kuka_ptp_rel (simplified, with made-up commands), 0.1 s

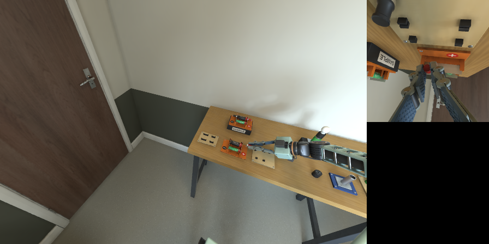R joints 35 74 42 75 20 51 40, 636 120 54, 8 83 -55, -92 -14 -36, 11. Torso joints 336. Base. Camera -9 179 699, 63 39 -67, 53 -85 0

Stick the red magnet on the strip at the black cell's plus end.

GRIP(0.0)
